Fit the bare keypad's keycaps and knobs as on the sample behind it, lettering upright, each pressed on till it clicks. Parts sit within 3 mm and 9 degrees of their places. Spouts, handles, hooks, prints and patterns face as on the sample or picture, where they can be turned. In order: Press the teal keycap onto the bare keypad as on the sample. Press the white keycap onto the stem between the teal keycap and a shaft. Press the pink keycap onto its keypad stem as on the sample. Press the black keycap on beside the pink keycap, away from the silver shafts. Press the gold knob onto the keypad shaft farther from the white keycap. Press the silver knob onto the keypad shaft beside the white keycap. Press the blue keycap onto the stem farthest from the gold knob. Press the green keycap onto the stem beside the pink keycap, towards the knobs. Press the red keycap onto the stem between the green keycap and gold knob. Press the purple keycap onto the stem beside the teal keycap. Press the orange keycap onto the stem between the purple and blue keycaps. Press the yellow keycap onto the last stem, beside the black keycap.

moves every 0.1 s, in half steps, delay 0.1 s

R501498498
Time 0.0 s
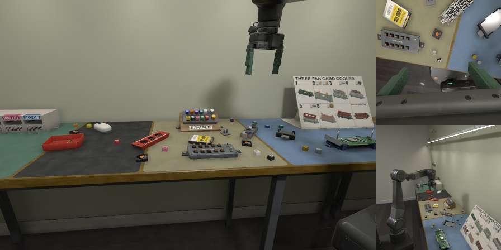C518 R571508425500600500593500536110e622441348

R507502505
R514508512
R528520527500502500500
R543530543500502500460
R554538555500502500460
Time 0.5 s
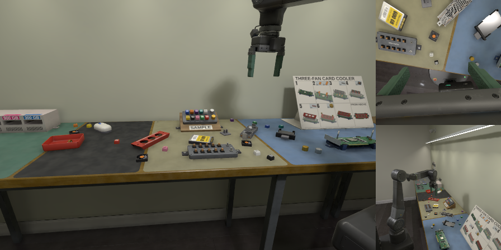C518 R575511429500600500594500535110e622441349

R561542563500502500460
R563544567500502500500
R563544567503504500460
R564544565503504500464
R564544565
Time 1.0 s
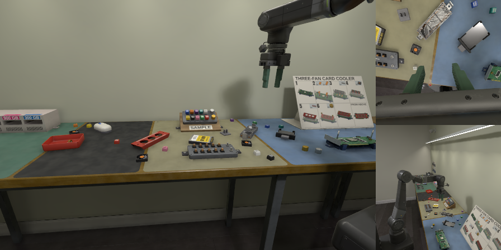C518 R592523447500600500594500533040e621444360

R563544567
R563546564500502500500
R563546564
R564544565501502498500
R563544567503504500500
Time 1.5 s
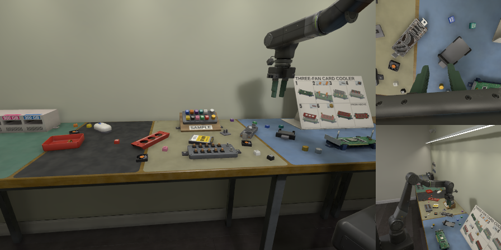C518 R609536466500600499595501532034e622450376

R563544564
R559542561501502498500
R556538556501502498500
R547534548
R538526539500502500500
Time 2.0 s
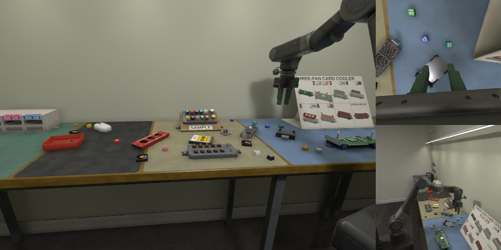C518 R625548483500600500596500529034e625459393

R528518527
R516510516503502500500
R507504507
hold
R500498497500500500500
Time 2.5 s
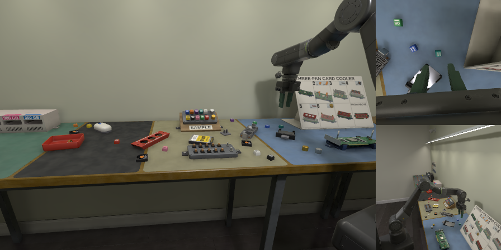C518 R631552489500600500596500528034e627464400

R500498497
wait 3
R498496496
hold
hold
R500500497
R500512497
R501526496
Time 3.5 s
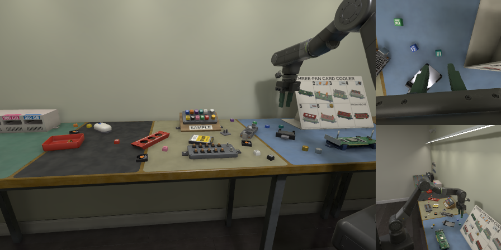C518 R631552488500600500596500528034e627464400

R501550496
R501568496
R500568497
R501554498
R501538496
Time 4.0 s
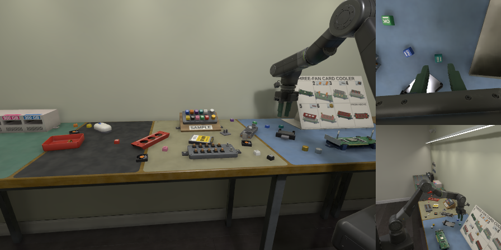C518 R631566488500600500596500528034e627467404

R500522497
R500508497
hold
hold
R500510500
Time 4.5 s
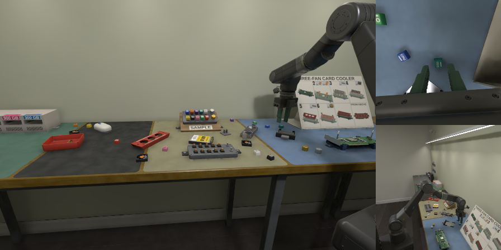C518 R631572488500600500596500528034e627469406

R500520500
R500526497
R501524496
R500520497
R500512500
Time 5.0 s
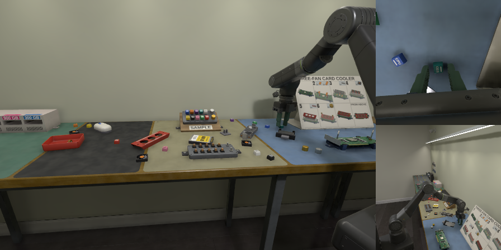C518 R631578488500600500596500528034e626471408

hold
R500500497
R500498497500500500479
hold
hold
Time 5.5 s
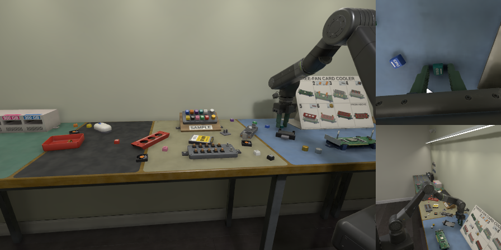C518 R631579488500600500596500528032e626472409

hold
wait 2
R500486497
R500468497
R495444494500508500500
R484426488500516500500
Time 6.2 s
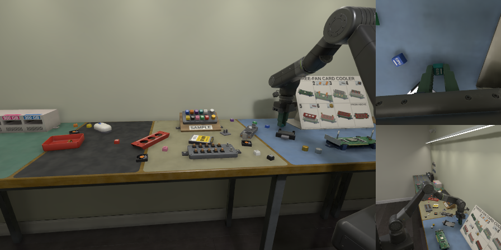C518 R631576488500600500596500528018e626471408

R461432472500524500500
R441450456500532500500
R426472448500536500500
R422488445500536500500
R420498444500536500500
